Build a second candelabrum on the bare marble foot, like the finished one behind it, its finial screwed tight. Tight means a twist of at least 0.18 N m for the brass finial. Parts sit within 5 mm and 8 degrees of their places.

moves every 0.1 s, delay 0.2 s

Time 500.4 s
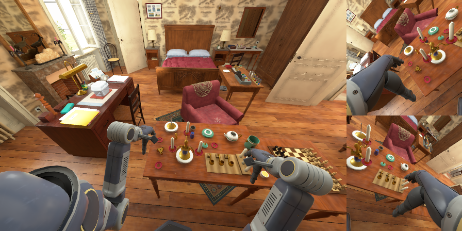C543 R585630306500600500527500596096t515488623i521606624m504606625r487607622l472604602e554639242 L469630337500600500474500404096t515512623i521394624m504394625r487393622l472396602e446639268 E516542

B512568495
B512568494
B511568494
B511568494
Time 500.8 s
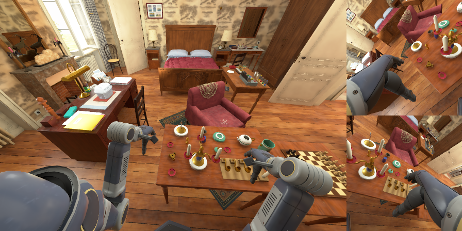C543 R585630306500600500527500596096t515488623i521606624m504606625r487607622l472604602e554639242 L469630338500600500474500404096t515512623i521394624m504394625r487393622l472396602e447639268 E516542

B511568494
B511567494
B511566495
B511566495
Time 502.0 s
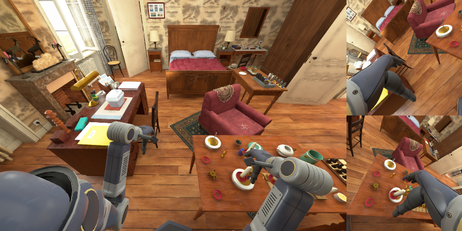C543 R585630306500600500527500596096t515488623i521606624m504606625r487607622l472604602e554639241 L469630337500600500474500404096t515512623i521394624m504394625r487393622l472396602e447639267 E516542

B508548496
B507545496
B506542497
B506538497
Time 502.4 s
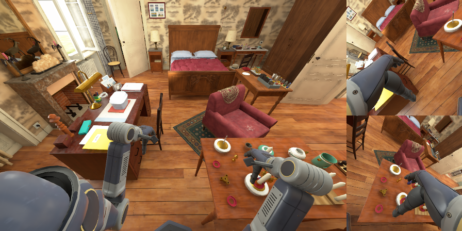C543 R585630306500600500527500596096t515488623i521606624m504606625r487607622l472604602e555639241 L469630337500600500474500404096t515512623i521394624m504394625r487393622l472396602e447639267 E516542

B506535497
B506532497
B505529497
B504525498
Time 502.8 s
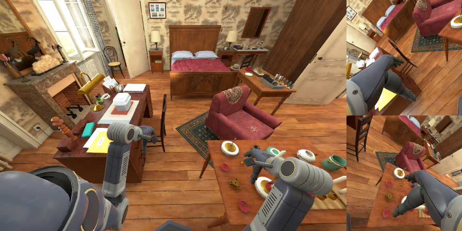C543 R585630306500600500527500596096t515488623i521606624m504606625r487607622l472604602e555639242 L469630337500600500474500404096t515512623i521394624m504394625r487393622l472396602e447639268 E516542

B503522498
B503518499
B502514499
B502510499
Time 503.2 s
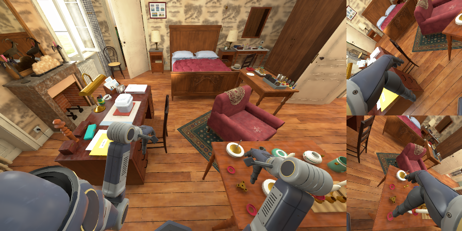C543 R585630306500600500527500596096t515488623i521606624m504606625r487607622l472604602e555639241 L470630337500600500474500404096t515512623i521394624m504394625r487393622l472396602e447639267 E516542

B501507499
hold
B503501498
B509502495
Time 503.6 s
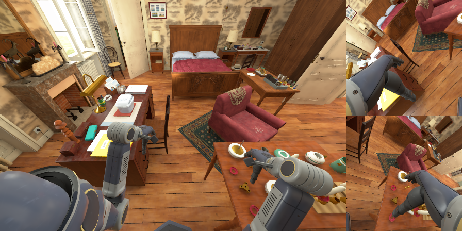C543 R585630306500600500527500596096t515488623i521606624m504606625r487607622l472604602e555639241 L470630337500600500474500404096t515512623i521394624m504394625r487393622l472396602e447639267 E516542

B517503490
B525504485
B532506481
B537507477
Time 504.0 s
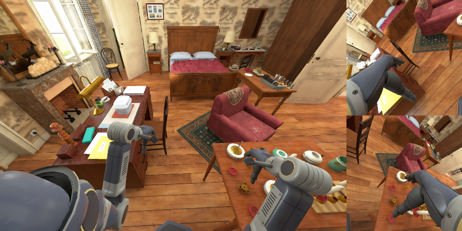C542 R585630307500600500527500596096t515488623i521606624m504606625r487607622l472604602e554639244 L469630338500600500474500404096t515512623i521394624m504394625r487393622l472396602e447639270 E516542

B542508474
B547508471
B551508469
B554509467
